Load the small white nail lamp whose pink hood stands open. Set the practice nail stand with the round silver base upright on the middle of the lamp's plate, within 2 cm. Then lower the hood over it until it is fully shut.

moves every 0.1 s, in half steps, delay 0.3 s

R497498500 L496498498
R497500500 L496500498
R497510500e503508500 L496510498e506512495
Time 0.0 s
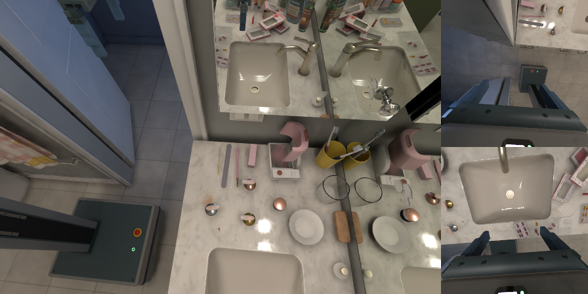C563 R495631197500600500491500400110e411609205 L439575355500600500491500400110e374463386

R499522498e503522500 L497522500e506526495
R499538498e503538500 L497538500e506542495
R499550498e502548499 L499550498e507550496
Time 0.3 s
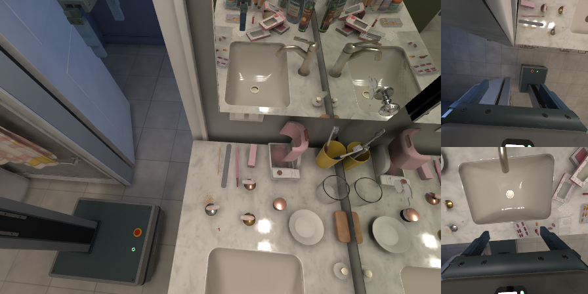C563 R495631197500600500491500400110e411609205 L439575355500600500491500400110e375463386

R499564498e499554498 L499562498e513556497
R496562498e499554498 L499560498e512556495
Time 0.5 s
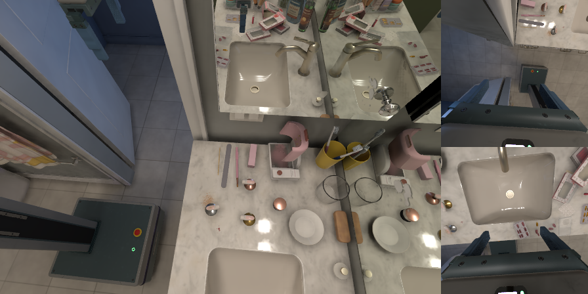C563 R495633197500600500491500400110e411611205 L439577355500600500491500400110e375465386

R496556498e500552500 L496556498e509554495
R496550498e502550499 L496550498e506552495
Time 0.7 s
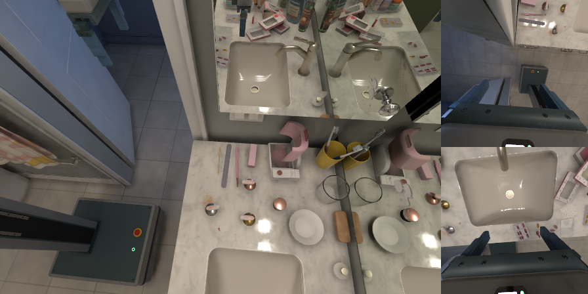C563 R495638197500600500491500400110e411615205 L439582355500600500491500400110e375469386

R496550498e503550500 L496550498e506552495
R496552498e503550500 L496552498e506554495
